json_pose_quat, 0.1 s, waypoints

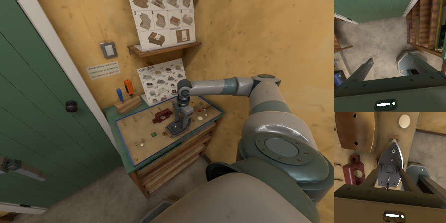R 458 -380 63, -1 -1 -100, -100 2 1, 69. L 496 344 142, 0 0 -100, 0 -100 0, 128. Base. Head -34 44. Camera 122 -47 621, 59 -40 -70, -56 -83 0
{"right": {"position": [0.458, -0.380, 0.063], "rotation": [0.006, 0.701, -0.713, 0.001], "gripper": 0.069}, "left": {"position": [0.496, 0.344, 0.142], "rotation": [0.000, 1.000, 0.000, -0.001], "gripper": 0.128}, "base": [0.000, 0.000, 0.000], "head": [-0.597, 0.774]}

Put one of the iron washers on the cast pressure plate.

{"right": {"position": [0.475, -0.287, 0.091], "rotation": [0.004, 0.742, -0.671, 0.001], "gripper": 0.028}, "left": {"position": [0.496, 0.344, 0.143]}, "base": [0.000, 0.000, -0.001], "head": [-0.583, 0.777]}
